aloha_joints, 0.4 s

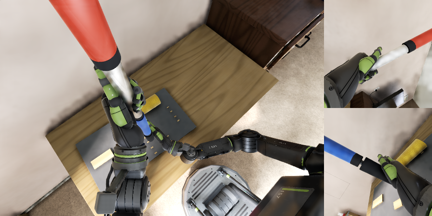R joints 39 -2 -63 81 -48 -40 170, 570 189 944, 47 88 7, 88 -47 -1, 30, tips 56 104 74, 27 143 97, 4 153 102, -17 145 98, -40 122 87. L joints 141 51 -122 101 126 17 93, 537 120 1410, 14 -92 37, -97 -20 -12, 0, tips 64 -96 79, 21 -32 69, 5 -31 58, -11 -29 51, -28 -39 66. Torso joints 363. Base. Camera 387 213 1668, 29 -25 -92, -66 -76 0
[2.462, 0.892, -2.125, 1.769, 2.192, 0.293, 1.626, 0.00, 0.064, -0.096, 0.079, 0.021, -0.032, 0.069, 0.005, -0.031, 0.058, -0.011, -0.029, 0.051, -0.028, -0.039, 0.066, 0.688, -0.031, -1.104, 1.411, -0.831, -0.695, 2.972, 0.31, 0.056, 0.104, 0.074, 0.027, 0.143, 0.097, 0.004, 0.153, 0.102, -0.017, 0.145, 0.098, -0.040, 0.122, 0.087, 0.363, 0.000, 0.000, 0.000]

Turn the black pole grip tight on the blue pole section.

[2.477, 0.877, -2.148, 1.788, 2.280, 0.353, 1.619, 0.00, 0.065, -0.095, 0.080, 0.022, -0.033, 0.063, 0.005, -0.035, 0.056, -0.011, -0.031, 0.049, -0.029, -0.041, 0.062, 0.756, -0.140, -0.865, 1.094, -0.908, -0.400, 2.979, 0.31, 0.056, 0.104, 0.075, 0.027, 0.143, 0.098, 0.004, 0.153, 0.102, -0.018, 0.145, 0.098, -0.040, 0.123, 0.085, 0.363, 0.000, 0.000, 0.000]
